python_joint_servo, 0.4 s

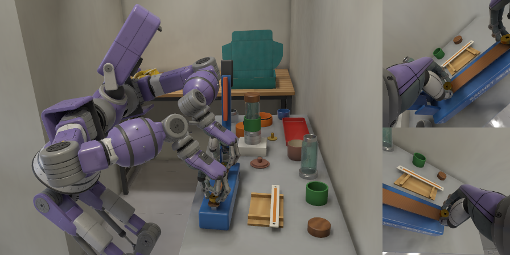R joints 135 67 -92 116 66 -74 58, 546 -265 102, -1 0 -100, 100 -10 -1, 19, tips 16 29 124, 24 63 126, 6 63 125, -10 40 63. L joints 141 14 -98 104 67 -82 92, 525 -66 101, -1 0 -100, -100 3 1, 20, tips 14 -28 125, 24 -63 125, 6 -63 126, -10 -40 65. Torso joints 298. Base. Camera 828 -1176 682, -32 87 -37, 95 32 -6
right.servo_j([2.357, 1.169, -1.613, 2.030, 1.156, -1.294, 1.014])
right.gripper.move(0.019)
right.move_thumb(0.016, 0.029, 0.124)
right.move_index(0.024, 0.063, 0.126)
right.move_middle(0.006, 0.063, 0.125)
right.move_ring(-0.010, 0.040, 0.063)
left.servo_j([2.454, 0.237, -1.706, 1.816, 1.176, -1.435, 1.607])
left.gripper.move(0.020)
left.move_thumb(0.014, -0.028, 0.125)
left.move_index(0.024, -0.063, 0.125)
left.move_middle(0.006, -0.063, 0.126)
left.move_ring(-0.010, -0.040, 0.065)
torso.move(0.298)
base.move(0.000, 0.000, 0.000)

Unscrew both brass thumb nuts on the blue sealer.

right.servo_j([2.302, 1.217, -1.562, 1.787, 1.733, -1.055, -0.144])
right.gripper.move(0.004)
right.move_thumb(0.015, 0.044, 0.120)
right.move_index(0.022, 0.053, 0.123)
right.move_middle(0.006, 0.057, 0.123)
right.move_ring(-0.010, 0.040, 0.059)
left.servo_j([2.470, -0.034, -1.743, 1.500, 1.378, -1.831, 2.228])
left.gripper.move(0.004)
left.move_thumb(0.017, -0.045, 0.120)
left.move_index(0.023, -0.057, 0.123)
left.move_middle(0.005, -0.054, 0.123)
left.move_ring(-0.010, -0.040, 0.061)
